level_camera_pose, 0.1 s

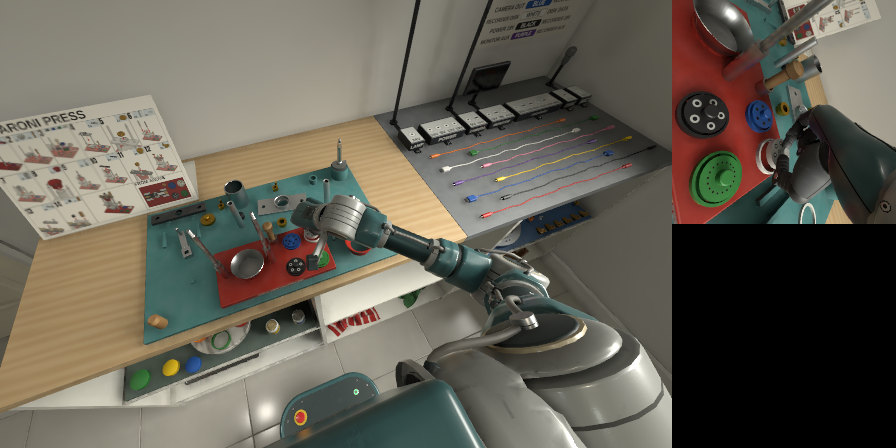R -65 589 385, 10 95 29, -88 -5 47, 2, tips 17 34 106, 18 58 108, 7 45 63, -10 43 56, -22 41 51. Base. Camera 639, 0 83 57, 100 0 0
R484647346510595529412495547002t500500500i500500500m500500500r500500500l500500500 B500500500

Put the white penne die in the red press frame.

R484648346510595530412494547000t500505498i501494497
